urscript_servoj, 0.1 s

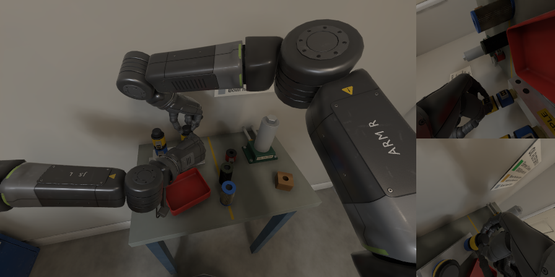R joints 118 4 -109 78 89 -104 132, 538 -44 960, -1 0 -100, 42 -91 0, 21, tips 13 28 124, 24 65 125, 6 65 125, -10 40 58, -21 40 53. L joints 92 27 -104 123 -2 -57 15, 504 -46 927, 95 -1 -31, 1 100 0, 4, tips 15 -33 124, 16 -60 125, 7 -45 62, -10 -43 56, -22 -42 51. Torso joints 218. Base. Head -12 38. Camera 135 -17 1308, 69 -17 -70, -21 -98 3
servoj([2.0666, 0.0682, -1.9073, 1.3616, 1.5485, -1.8139, 2.3038]) # right
rq_move(198) # right
set_thumb([0.013, 0.028, 0.124]) # right
set_index([0.024, 0.065, 0.125]) # right
set_middle([0.006, 0.065, 0.125]) # right
set_ring([-0.010, 0.040, 0.058]) # right
set_little([-0.021, 0.040, 0.053]) # right
servoj([1.6067, 0.4742, -1.8093, 2.1477, -0.0335, -0.9996, 0.2629]) # left
rq_move(243) # left
set_thumb([0.015, -0.033, 0.124]) # left
set_index([0.016, -0.060, 0.125]) # left
set_middle([0.007, -0.045, 0.062]) # left
set_ring([-0.010, -0.043, 0.056]) # left
set_little([-0.022, -0.042, 0.051]) # left
set_torso([0.218])
set_base([0.000, 0.000, 0.0000])
set_head([-0.2167, 0.6634])

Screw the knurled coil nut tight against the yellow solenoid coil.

servoj([2.1066, 0.2092, -1.9014, 1.5995, 1.3948, -1.5891, 1.9904]) # right
rq_move(191) # right
set_thumb([0.013, 0.027, 0.124]) # right
set_index([0.024, 0.066, 0.125]) # right
set_little([-0.021, 0.039, 0.053]) # right
servoj([1.6073, 0.4745, -1.8091, 2.1486, -0.0328, -1.0004, 0.2629]) # left
rq_move(255) # left
set_thumb([0.018, -0.047, 0.120]) # left
set_index([0.018, -0.046, 0.120]) # left
set_ring([-0.011, -0.044, 0.055]) # left
set_base([0.000, 0.000, 0.0003])
